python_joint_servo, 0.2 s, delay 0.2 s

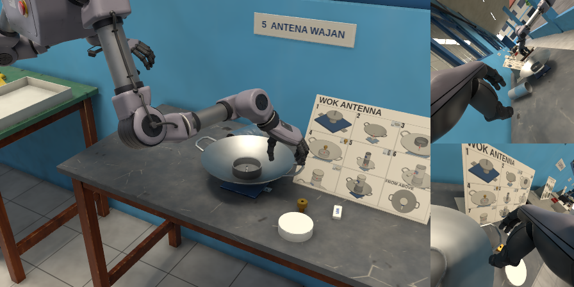R joints -9 28 98 4 -57 49, 439 -469 946, 7 7 -99, 81 -59 1, 61, tips 15 5 124, 24 81 125, 5 81 125, -14 81 122, -36 85 109. L joints -24 32 134 76 -51 -62, 356 172 1069, 39 -39 -84, -27 82 -50, 49, tips 15 -15 124, 23 -79 125, 5 -79 125, -14 -79 122, -35 -80 109. Torso joints 634. Base. Camera -457 -1244 1642, 55 68 -49, 77 -64 -2
right.servo_j([-0.165, 0.485, 1.715, 0.073, -0.989, 0.856])
right.gripper.move(0.061)
right.move_thumb(0.015, 0.005, 0.124)
right.move_index(0.024, 0.081, 0.125)
right.move_middle(0.005, 0.081, 0.125)
right.move_ring(-0.014, 0.081, 0.122)
right.move_little(-0.036, 0.085, 0.109)
left.servo_j([-0.415, 0.558, 2.335, 1.332, -0.892, -1.082])
left.gripper.move(0.049)
left.move_thumb(0.015, -0.015, 0.124)
left.move_index(0.023, -0.079, 0.125)
left.move_middle(0.005, -0.079, 0.125)
left.move_ring(-0.014, -0.079, 0.122)
left.move_little(-0.035, -0.080, 0.109)
torso.move(0.634)
base.move(0.000, 0.000, 0.000)

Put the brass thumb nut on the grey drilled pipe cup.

right.servo_j([-0.071, 0.548, 1.430, 0.252, -0.786, 0.531])
right.gripper.move(0.044)
right.move_thumb(0.015, 0.020, 0.123)
right.move_index(0.022, 0.072, 0.124)
right.move_middle(0.005, 0.074, 0.124)
right.move_ring(-0.014, 0.077, 0.121)
right.move_little(-0.034, 0.077, 0.109)
left.servo_j([-0.416, 0.561, 2.336, 1.332, -0.890, -1.080])
left.gripper.move(0.050)
left.move_thumb(0.015, -0.014, 0.124)
left.move_ring(-0.014, -0.080, 0.122)
